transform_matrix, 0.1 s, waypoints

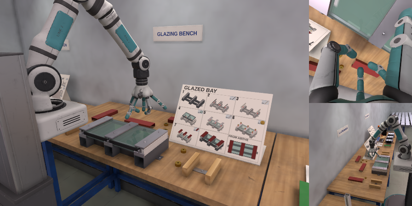R 481 -142 134, -1 -1 -100, 39 92 -2, 39, tips 0 -28 133, 111 -36 131, 16 22 132, -16 22 133, -113 -36 129. Base. Camera -368 -769 512, 80 52 -30, 54 -84 -2
matrix: -0.920 0.392 -0.006 0.481 0.392 0.920 -0.015 -0.142 -0.001 -0.016 -1.000 0.134; gripper: 0.039; thumb: 0.000 -0.028 0.133; index: 0.111 -0.036 0.131; middle: 0.016 0.022 0.132; ring: -0.016 0.022 0.133; little: -0.113 -0.036 0.129
base: 0.000 0.000 0.000

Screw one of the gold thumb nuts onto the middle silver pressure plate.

matrix: -0.892 0.452 -0.004 0.516 0.452 0.892 -0.012 -0.149 -0.002 -0.012 -1.000 0.133; index: 0.113 -0.037 0.129; ring: -0.015 0.022 0.132; little: -0.112 -0.037 0.130
base: -0.001 -0.001 0.000
